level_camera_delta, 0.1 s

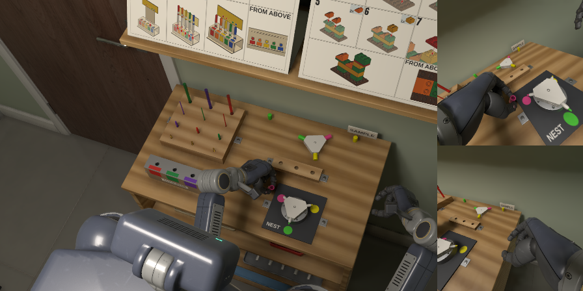R 241 1347 560, -53 82 20, 36 0 93, 14, tips 16 26 124, 15 68 126, 6 43 74, -10 40 66, -22 39 60. L -45 1394 653, 29 95 -11, -57 8 -81, 2, tips 15 -35 124, 16 -59 125, 7 -44 67, -10 -41 59, -22 -41 53. Base. Camera 1445, -12 86 50, 99 14 0

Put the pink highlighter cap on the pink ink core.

R471504531500483501501t500499499i500500500m500500500r500500500l500501500 L502491499512503514498t500495499i500504499m500500500r500500500l500500500 B500500500
